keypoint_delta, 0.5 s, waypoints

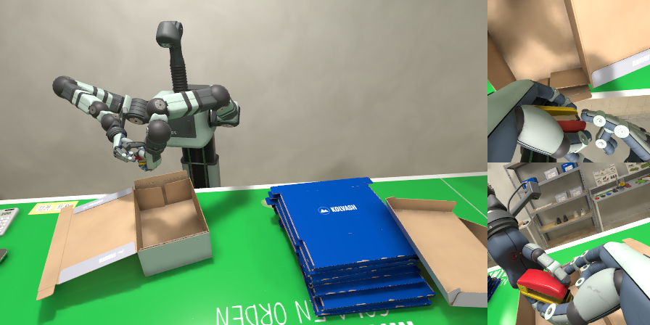R -370 486 843, 89 37 -26, -30 5 -95, 30, tips 13 10 104, 13 69 105, 5 36 62, -9 34 55. L -365 497 834, -76 26 59, -28 -96 7, 28, tips 14 -23 104, 17 -63 105, 3 -64 105, -10 -60 102. Base. Camera 766, -1 53 85, 100 1 0

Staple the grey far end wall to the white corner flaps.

R498500498498500493502500507t500505500i500494500m500500500r500500500 L500499501503515500495488502t500491498i500506499m500502500r500502499 B500500500
